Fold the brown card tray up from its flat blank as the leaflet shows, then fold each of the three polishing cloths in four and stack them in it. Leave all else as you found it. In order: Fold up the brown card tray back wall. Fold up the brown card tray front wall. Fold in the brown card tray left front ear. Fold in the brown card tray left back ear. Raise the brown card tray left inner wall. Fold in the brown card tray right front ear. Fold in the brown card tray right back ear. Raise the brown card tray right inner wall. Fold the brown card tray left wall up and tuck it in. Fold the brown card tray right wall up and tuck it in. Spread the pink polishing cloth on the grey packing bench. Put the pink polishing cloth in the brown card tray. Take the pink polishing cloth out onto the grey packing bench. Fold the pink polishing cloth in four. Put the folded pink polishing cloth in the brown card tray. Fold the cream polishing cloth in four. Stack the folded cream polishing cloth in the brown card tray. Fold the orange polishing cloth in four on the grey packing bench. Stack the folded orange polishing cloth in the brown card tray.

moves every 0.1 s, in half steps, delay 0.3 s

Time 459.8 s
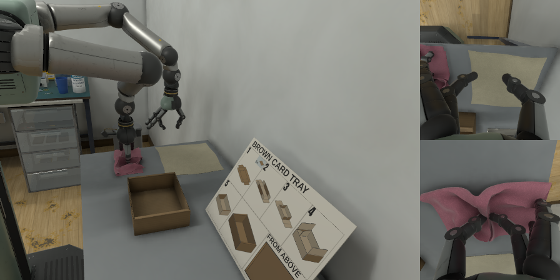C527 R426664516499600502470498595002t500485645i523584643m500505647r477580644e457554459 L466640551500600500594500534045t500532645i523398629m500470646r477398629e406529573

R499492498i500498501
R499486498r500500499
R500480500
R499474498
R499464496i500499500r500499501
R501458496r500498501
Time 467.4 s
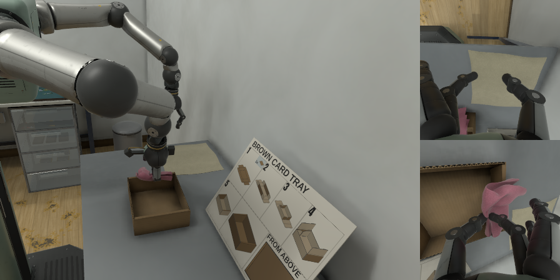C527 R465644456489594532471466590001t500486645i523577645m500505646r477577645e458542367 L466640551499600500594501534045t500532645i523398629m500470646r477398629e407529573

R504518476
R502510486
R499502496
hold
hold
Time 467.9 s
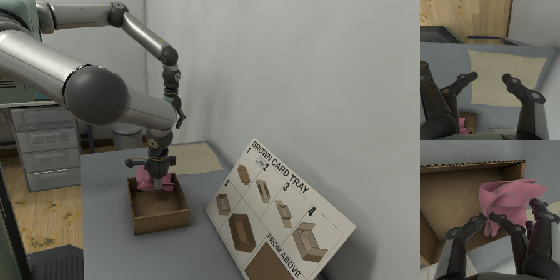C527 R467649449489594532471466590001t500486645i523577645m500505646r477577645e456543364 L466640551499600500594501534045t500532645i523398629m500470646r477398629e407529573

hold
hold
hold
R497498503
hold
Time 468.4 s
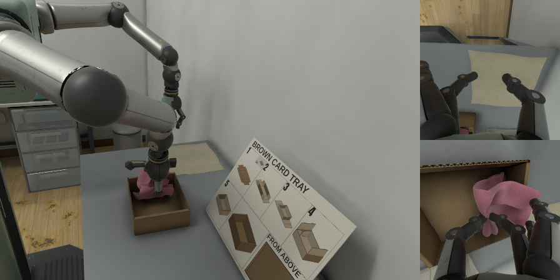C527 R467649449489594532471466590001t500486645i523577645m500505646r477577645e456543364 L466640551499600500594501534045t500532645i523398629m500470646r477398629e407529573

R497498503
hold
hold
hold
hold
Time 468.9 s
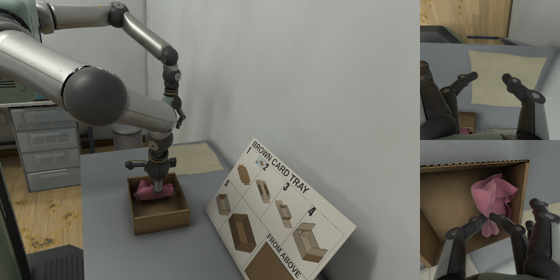C527 R467649449489594532471466590001t500486645i523577645m500505646r477577645e456543364 L466640551499600500594501534045t500532645i523398629m500470646r477398629e407529573

R504504493e499510498
R510510486
R513514483498502499500
R513514483
R509516482494500498500
R507516483492500498500
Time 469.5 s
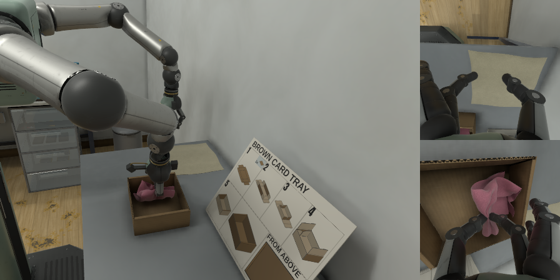C527 R469651447490594532472466590001t500486645i523577645m500505646r477577645e455545363 L467640551500600500594500534045t500532645i523398629m500470646r477398629e406529574

R504516485491500495500
R503516482491500495500
R502512484489500495500
R501510488488500497500
R500508492488500497500
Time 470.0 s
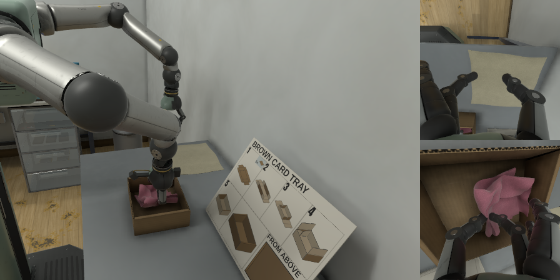C527 R472657441492597525471474592001t500486645i523577645m500505646r477577645e456546364 L467640551499600500594501534045t500532645i523398629m500470646r477398629e406529574

R500508492487500496500
R503508490487500494500
R503508490489500495500
R500504494
hold
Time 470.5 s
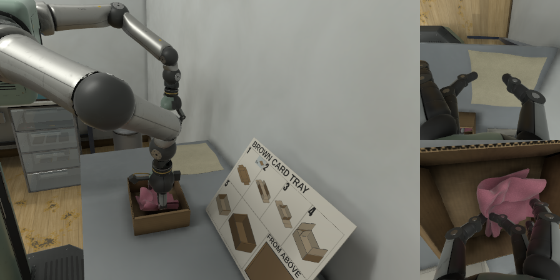C527 R473660438496599514470486594001t500486645i523577645m500505646r477577645e458546368 L467640551499600500594501534045t500532645i523398629m500470646r477398629e406529574

R498498499498500499500
R498498501
hold
hold
R494484507504500501500
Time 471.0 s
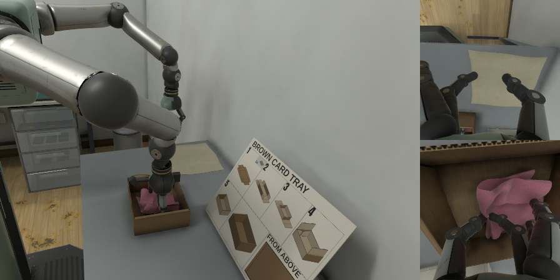C527 R473660438496599512470488595001t500486645i523577645m500505646r477577645e459547370 L466640551499600500594500534045t500532645i523398629m500470646r477398629e406529574

R490468512508500502500
R490462514508500502500
R490462514508500502500e498482493
R492462514508500502500
R491460516505498504500
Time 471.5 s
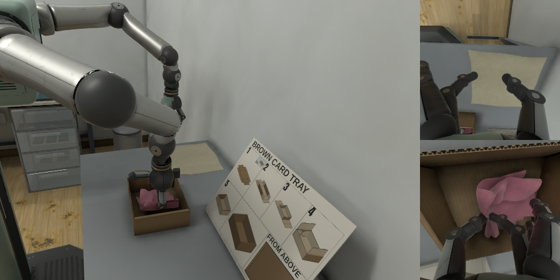C527 R471654440495599516470483594001t500486645i523577645m500505646r477577645e458545367 L466640551499600500594500534045t500532645i523398629m500470646r477398629e406529574

R489454518
R489448518498496499500
R488444520497494497500
R488444520494494498500
R488444520494494498500
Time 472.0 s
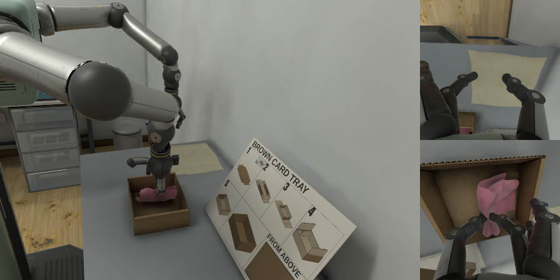C527 R469642445494598519468480593001t500486645i523577645m500505646r477577645e457540366 L467640551499600500594501534045t500532645i523398629m500470646r477398629e406530574

R488444520494494498500
R488444520494494498500
R486446519496492499500e512468524 L496498501498500499500t500498500m500502500
R481456524496484499500 L482498497493500496500t500495500m500505500
R477468531497474497500 L469496491486500492500t500491500m500508500
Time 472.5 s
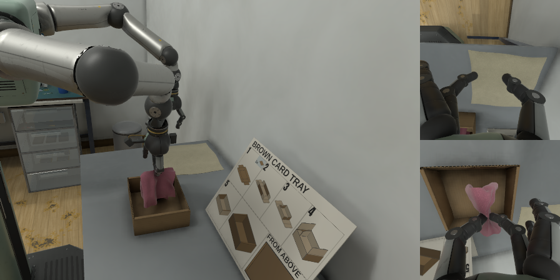C527 R467629449495599514463485592001t500486645i523577645m500505646r477577645e460534370 L467640551499600500594501534045t500532645i523398629m500470646r477398629e406530574

R471474536497468497500 L463494492482500491500t500495500m500505500
R471474538497468497500 L463494492481500493500t500495500m500505500
R473474536497468497500e517466550 L463494490481498493500t500499500m500501500
R474474534497468497500e514454554 L463494490481498493500t500496499i500502501m500506499r500501501
R472474532497468497500 L463494490481500493500t500499500i500499500m500501500r500500499
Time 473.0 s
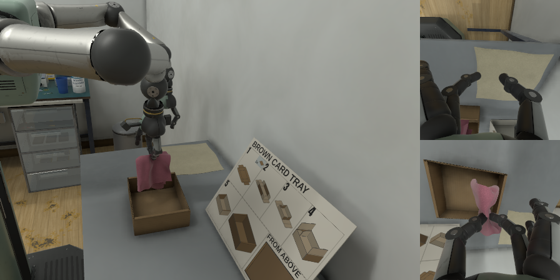C527 R462620457494599510443488581001t500486645i523577645m500505646r477577645e464528380 L460639549505599488594499534031t500526645i523398629m500476646r477398629e397530584

R472474532497468497500 L464494488480500490500t500499500m500501500
R474474534497468497500 L464494488480500490500t500496499i500501501m500505499r500501500
R474474534497470497500e505466555 L463494490481500493500t500501500i500499500m500499500r500498498
R472474534498470499500e499454556 L463496490481500493500t500497499i500501501m500504499r500497497
R475474530499468498500e496458553 L464496488481500493500t500500501i500499499m500499501r500495496
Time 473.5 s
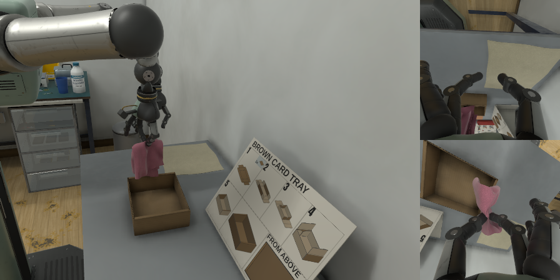C527 R454613467495600505419493558001t500486645i523577645m500505646r477577645e468519393 L450638545513594470594498535024t500523644i523398630m500481646r477402633e382533596

R477482529499468498500e497474547 L464494488481500493500t500498500m500503500r500496496
R480488526499470498500 L464494488481500493500t500496499i500503503m500507498r500498498
R481492524501470498500 L464496488482498491500t500499500i500499499m500499500r500496496
R481492522501470498500 L466496488482498491500t500501501m500497501r500497498
R481492522501470498500 L464496488481500493500t500502501i500499499r500497498
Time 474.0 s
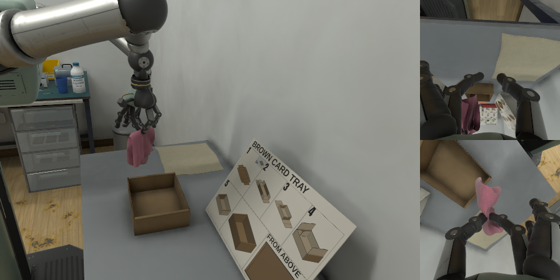C527 R449608476496600502406496533001t500486645i523577645m500505646r477577645e467510406 L440637542520587454593498536018t500520644i523398630m500485645r477402633e367537603

R483492522501470498500 L464494486481500493500i500497497r500496496
R481492522501470498500 L464496486481500493500r500498498
R481492522501470498500 L464496488482500491500r500497497
R481492522501470498500 L464496488482500491500e459508505
R481492524501470498500 L464496486481500493500i500498498e460508503
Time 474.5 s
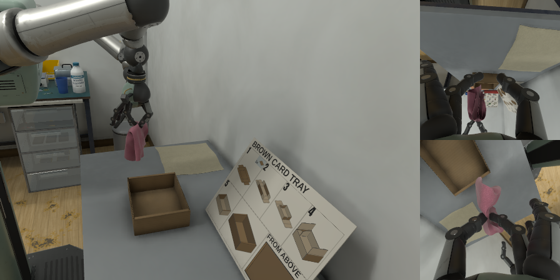C527 R444606482497600501400497508001t500486645i523577645m500505646r477577645e467507415 L432636539526577442593498537023t500522645i523400631m500480647r477400632e353541607

R483492522501470498500 L466496487481500493500e464512502
R483494522501470498500 L464496486481498493500i500496497
R481492522501468496500 L464494486482498491500
R482492520501472498500 L468496489484500491500i500497497
R489494511501482498500 L479496492489500495500i500499499
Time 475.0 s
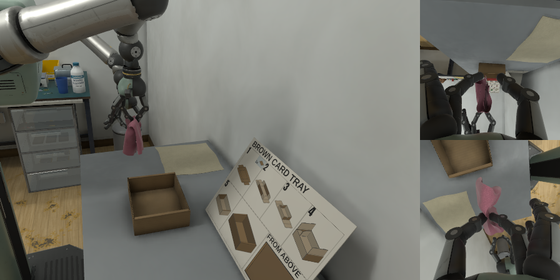C527 R440605489499600500402499479001t500486645i523577645m500505646r477577645e465505424 L423635536531564430592497539023t500522645i523400632m500480647r477400631e341544608

hold
R501500496500500500500
hold
hold
hold
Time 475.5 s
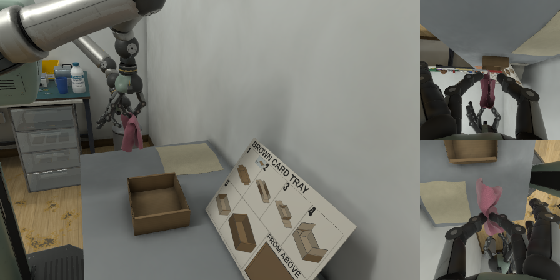C527 R438604492500600500406500466001t500486645i523577645m500505646r477577645e464504428 L419634535534557425592497539023t500522645i523397629m500480647r477400631e335546608

hold
hold
hold
R500498494
R500498494
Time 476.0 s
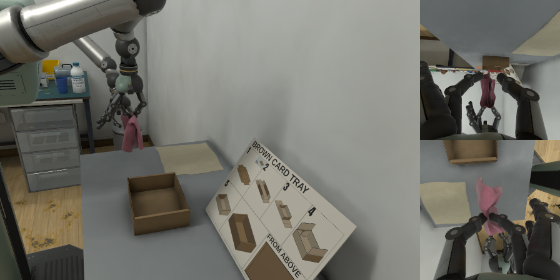C527 R438604492500600500406500466001t500486645i523577645m500505646r477577645e464504428 L419634535534557425592497539023t500522645i523397629m500480647r477400631e335546608

hold
hold
hold
hold
hold
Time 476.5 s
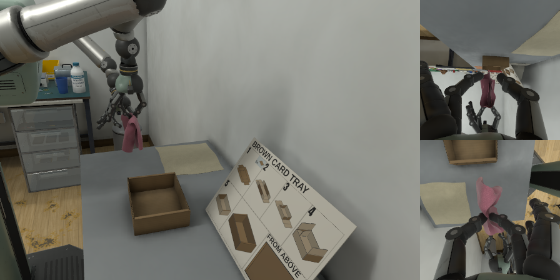C527 R438604492500600500406500466001t500486645i523577645m500505646r477577645e464504428 L419634535534557425592497539023t500522645i523397629m500480647r477400631e335546608

R499500496
hold
hold
R499498498
hold
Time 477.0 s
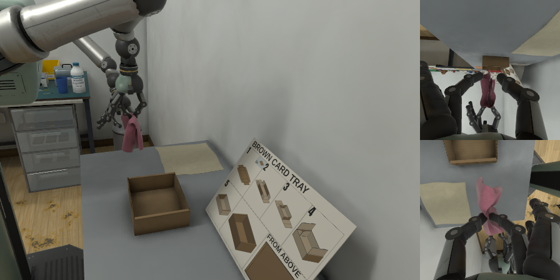C527 R438604491500600500406500466001t500486645i523577645m500505646r477577645e464504428 L419634535534557425592497539023t500522645i523397629m500480647r477400631e335546608

L503500490498500499500
L510504470491500495500
L519506455485502494500
L522508450483500493500
L523508448482500491500
L520508450482500491500
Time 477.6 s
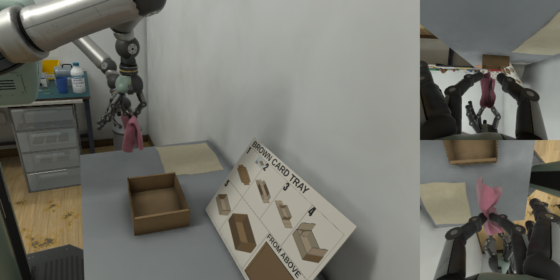C527 R438604491500600500406500466001t500486645i523577645m500505646r477577645e464504428 L421635530535551421592497539023t500522645i523397629m500480647r477400631e339549608

L520506450482500491500
L522506450484500491500e541536486
L522506450483500493500e542538485
Re498494501 L522506450481500493500e536542481
L518506457485498494500
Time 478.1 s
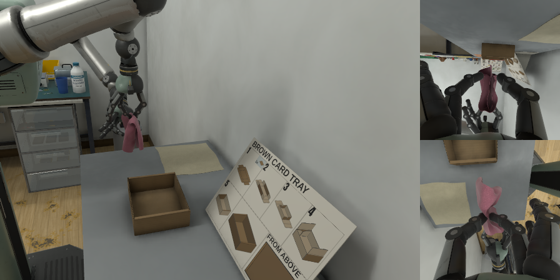C527 R438604491500600500406500466001t500486645i523577645m500505646r477577645e464504428 L427637516538535414592496539023t500522645i523397629m500480647r477400631e349558605

L507502475493498496500
hold
hold
hold
hold
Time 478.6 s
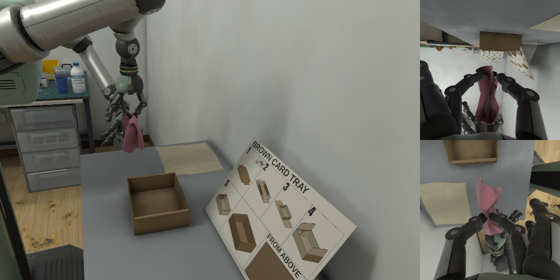C527 R438604491500600500406500466001t500486645i523577645m500505646r477577645e464503428 L431638508539524411592497540023t500522645i523397629m500480647r477400631e354565602

L501500498
hold
hold
L503498488
L508498479
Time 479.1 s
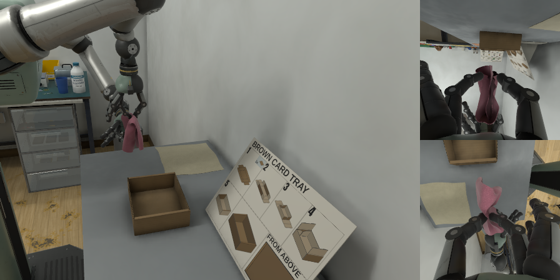C527 R438604491500600500406500466001t500486645i523577645m500505646r477577645e464503428 L431639508539524411592497540023t500522645i523397629m500480647r477400631e354565601

L509498475
L510498478
L510498478
L509498475
L508498477
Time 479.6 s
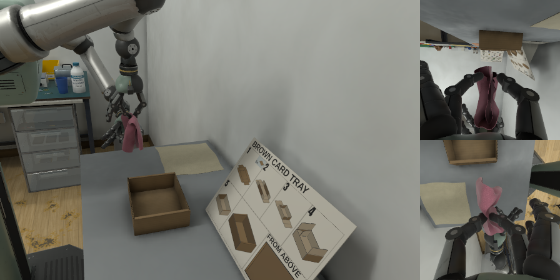C527 R438604491500600500406500466001t500486645i523577645m500505646r477577645e464503428 L433639505539524411592497540023t500522645i523397629m500480647r477400631e357567600

L508496479
L506498485
hold
hold
L498498499t500498500m500502500r500498498
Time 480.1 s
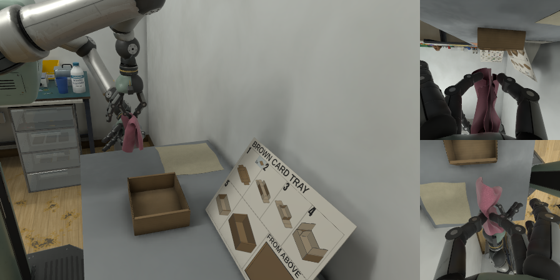C527 R438604491500600500406500466001t500486645i523577645m500505646r477577645e464503428 L436638499539524411592497540023t500522645i523397629m500480647r477400631e360569599

Lt500495500m500505500
hold
Lt500495500m500505500
Lt500495500m500505500
Lt500495500m500505500
Lt500495500m500505500
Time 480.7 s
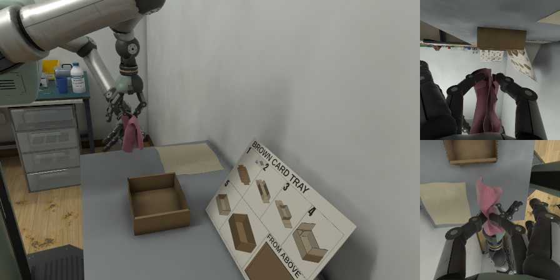C527 R438604491500600500406500466001t500486645i523577645m500505646r477577645e464503428 L436638499539524411592497540015t500517645i523397629m500485647r477400632e360569599

Lt500495500m500506500
Lt500495500m500506500
Lt500495500m500506500
Lt500495500m500505500
Lt500494499m500507499
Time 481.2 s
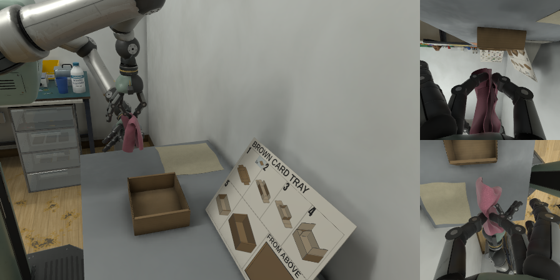C527 R438604491500600500406500466001t500486645i523577645m500505646r477577645e464503428 L436638499539524411592497540001t500511645i523397629m500492647r477401632e360569599

Lt500495499m500505499
Lt500493497i500501501m500509496
Lt500490495i500505505m500515493r500501500
Lt500488495i500506505m500517492r500504503
Li500506505r500506505
Li500508506r500505504
Li500506504r500503502
Lr500503502
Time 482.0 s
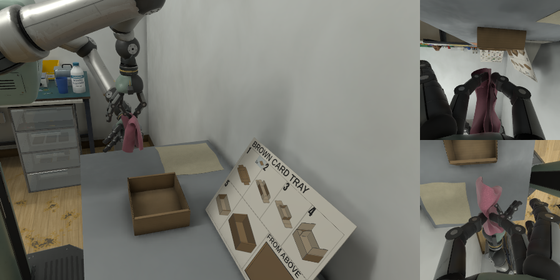C527 R438604491500600500406500466001t500486645i523577645m500505646r477577645e464503428 L436638499539524411592497540000t500510646i523403634m500493648r477406636e360569599

hold
Li500498499r500502501
Lr500502501
Lr500502501
Lr500504502
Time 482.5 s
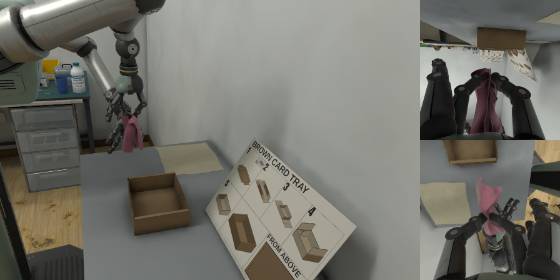C527 R438604491500600500406500466001t500486645i523577645m500505646r477577645e464503428 L436638499539524411592497540000t500510646i523415642m500493648r477411640e360569599

Lr500504502
Lr500504502
Lr500504502
Lr500504502
Lr500504502
hold
Lr500502501
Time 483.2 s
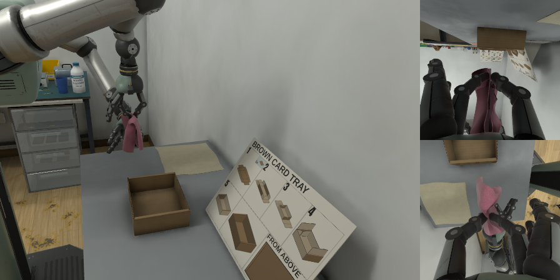C527 R438604491500600500406500466001t500486645i523577645m500505646r477577645e464503428 L436638499539524411592497540000t500510646i523411640m500493648r477419644e360569599

hold
hold
Lr500501500
hold
Lr500501500
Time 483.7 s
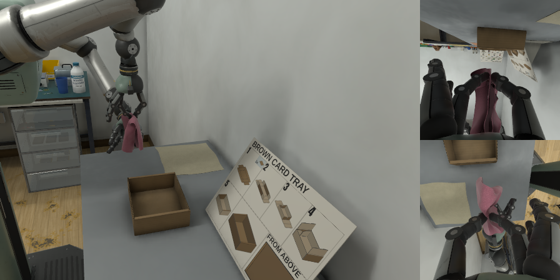C527 R438604491500600500406500466001t500486645i523577645m500505646r477577645e464503428 L436638499539524411592497540000t500510646i523411640m500493648r477421645e360569599

hold
hold
hold
hold
hold
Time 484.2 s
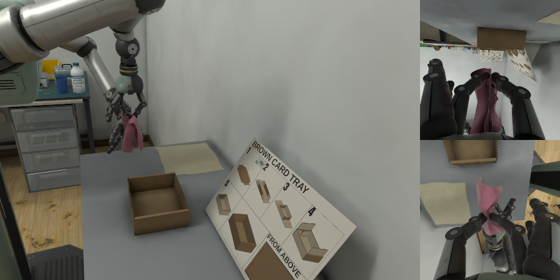C527 R438604491500600500406500466001t500486645i523577645m500505646r477577645e464503428 L436638499539524411592497540000t500510646i523411640m500493648r477422645e360569599

hold
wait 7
L493490510508500502500t500489495
L485480525517500507500
L483476531521500508500
L483476531521500508500
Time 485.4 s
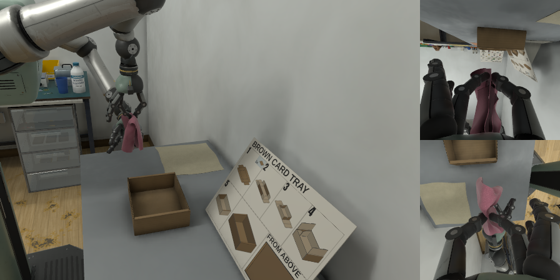C527 R438604491500600500406500466001t500486645i523577645m500505646r477577645e464503428 L435638500539526412592497540000t500510646i523411640m500493648r477422645e360567599

L484478529520502510500
L484476529520502510500e487450515
L486470527524500511500e490446514
L487462525528500512500
L485458523529500514500
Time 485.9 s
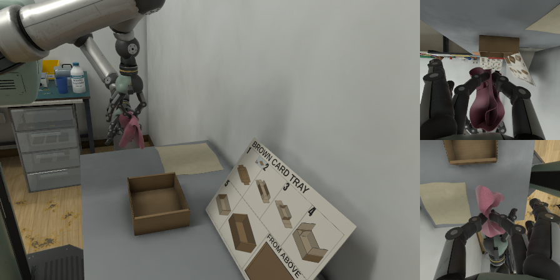C527 R438604491500600500406500466001t500486645i523577645m500505646r477577645e464503428 L432633508537544418592496539000t500510646i523411640m500493648r477422645e354554605

L486458521527500514500
L487460523528500512500
L487458523530502512500
L491458516527502514500
L496456507524500511500
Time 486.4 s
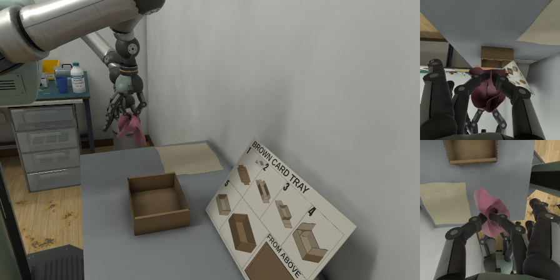C527 R438604491500600500406500466001t500486645i523577645m500505646r477577645e464503428 L428623516531566431592497539000t500510646i523411640m500493648r477422645e351541607

L495456503524500511500
L495456503524500511500e541444488
L495456505524500511500
L495460505522500510500
L496474501
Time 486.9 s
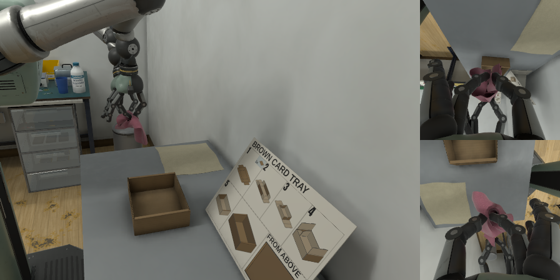C527 R438604491500600500406500466001t500486645i523577645m500505646r477577645e464503428 L426612520523583449593497538000t500510646i523411640m500492648r477422645e358528605

L501490498505500504500
hold
L499498498
hold
hold
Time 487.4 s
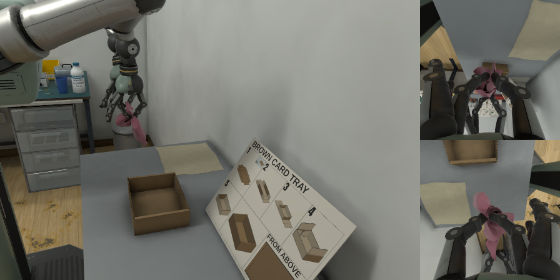C527 R438604491500600500406500466001t500486645i523577645m500505646r477577645e464503428 L426605522518590460593498538000t500510646i523411640m500492648r477422645e364521603

hold
hold
hold
hold
hold
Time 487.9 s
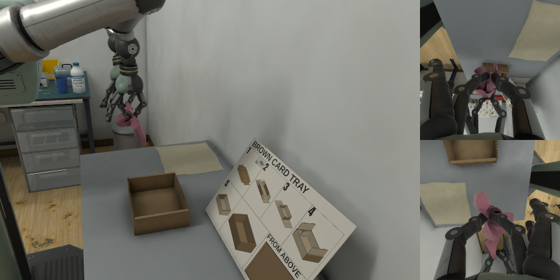C527 R438604491500600500406500466001t500486645i523577645m500505646r477577645e464503428 L426605522518590460593498538000t500510646i523411640m500492648r477422645e364521603

hold
hold
Ri500501500m500489495r500501500
Rt500503498i500508496m500496497r500508496 L499496498
Rt500497499i500517491m500508499r500514492 L499494498
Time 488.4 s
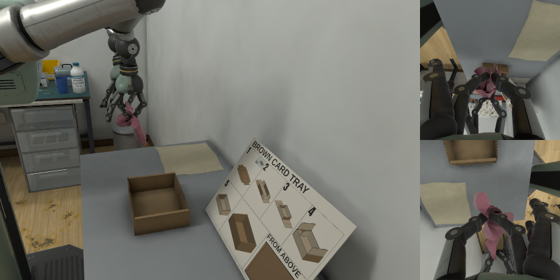C527 R438604491500600500406500466001t500486645i523577645m500505646r477577645e464503428 L426605522518590460593498538000t500510646i523411640m500492648r477422645e364521603

Rt500493500i500519488m500515500r500519488
Rt500492501i500516489m500516501r500516489 L499496498
R499500496502500501500i500511491m500511501r500511492 L499492498
R504500487507498504500i500507494m500504500r500507495 L498480499504500501500
R508502477513498506500m500501500 L498468499508500502500
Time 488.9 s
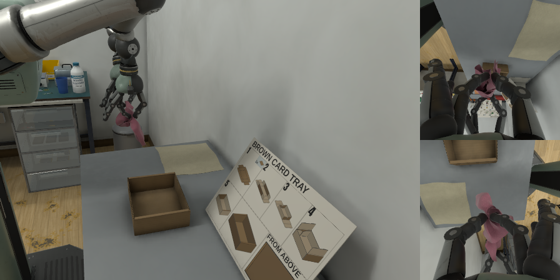C527 R438604491500600500406500466012t500483644i523593636m500513646r477592637e464503428 L426605522518590460593499538000t500510646i523411640m500492648r477422645e363520603

R510504470517498507500r500503498 L499460498510500503500
R510504470517498507500 L499458498509500505500
R510502472517498507500 L499458498509500505500
R509504475518498509500 L498460499509500505500
R504516485522500510500 L496462501509500505500e508462486
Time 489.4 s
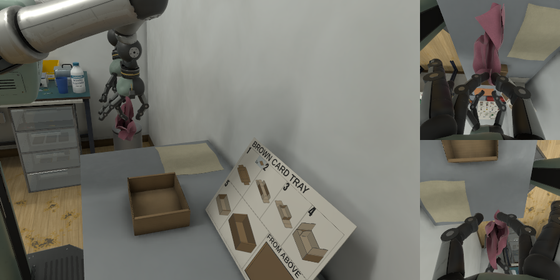C527 R440605487496599510406500465024t500478645i523602629m500520646r477602629e467507413 L425598522516592465593498538000t500510646i523411640m500492648r477422645e365514601

R502528492524500511500 L498460501509500505500
R500534494526500511500 L498460499509500505500
R499534496526500511500 L498460499508500502500
R499534498526498511500 L496460501508500502500
R499534498528498512500 L496462501509500505500
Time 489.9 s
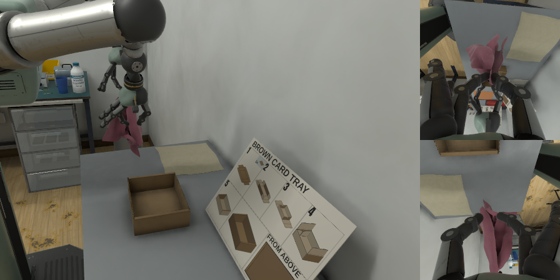C527 R442610483486594531407498464024t500478645i523602629m500520646r477602630e467519392 L425586523512595473593499538000t500510646i523411640m500492648r477422645e367505597

R499534498528500512500 L498476499
R499534496528500512500
R499534498526500511500e480544453
R501534498526500511500e480542461
R501534498526500511500e479544465
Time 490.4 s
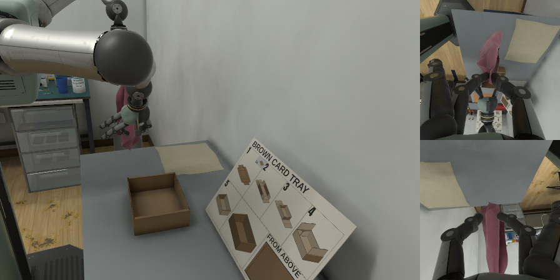C527 R442619483477583551407497462024t500478645i523602629m500520646r477602630e462534374 L425579523510597478593499538000t500510646i523411640m500492648r477422645e368499594

R499536498528500512500e479542469
R499534498528500512500e484538481
R499532498526500509500
R499520498515500504500
R498508499506500502500
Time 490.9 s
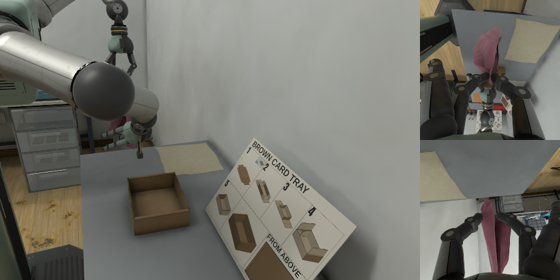C527 R442628483469565569408497461024t500478645i523602629m500520646r477602630e457545366 L425579523510597478593499538000t500510646i523411640m500492648r477422645e368499594

hold
hold
hold
hold
hold
